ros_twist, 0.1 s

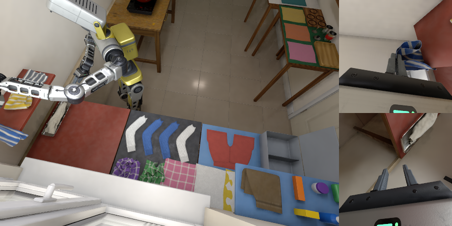R 371 -111 887, 75 0 -67, 58 50 64, 41. L 727 238 1294, 84 6 -54, -54 -4 -84, 4. Base. Camera 144 944 1980, -23 -37 -90, -87 50 2

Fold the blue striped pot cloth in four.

right_twist: {linear: {x: 0.000, y: 0.000, z: 0.000}, angular: {x: 0.00, y: 0.00, z: 0.00}}
right_gripper: {position: 0.041}
left_twist: {linear: {x: -0.100, y: 0.077, z: 0.005}, angular: {x: 0.00, y: 0.03, z: 0.00}}
left_gripper: {position: 0.005}
cmd_vel: {linear: {x: 0.000, y: 0.000}, angular: {z: 0.00}}
